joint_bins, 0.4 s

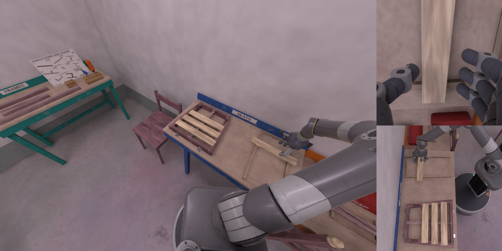R joints 70 50 31 91 -44 49 -6, 489 -456 86, 10 -3 -99, 83 -55 10, 61, tips 0 -43 176, 30 41 178, 0 41 178, -30 41 178. Torso joints 770. Base. Camera 16 163 854, 63 5 -77, 8 -100 0

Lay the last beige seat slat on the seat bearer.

121 138 121 116 124 139 124 103 128 128 128 128 128 128 128 128 128 128 128 128 128 128 128 128
